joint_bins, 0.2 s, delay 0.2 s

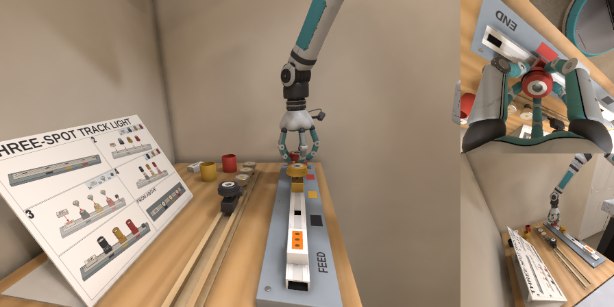R joints 35 41 104 0 35 -119, 492 -299 89, 0 0 -100, 9 100 0, 50, tips 0 -34 146, 32 -10 146, 20 27 146, -19 27 146, -32 -10 146. Torso joints 760. Base. Camera 314 497 318, 45 -86 -25, -89 -45 -8

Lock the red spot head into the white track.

128 128 128 127 128 159 56 128 136 121 118 131 118 123 120 119 133 121 118 137 131 117 128 128 128 128
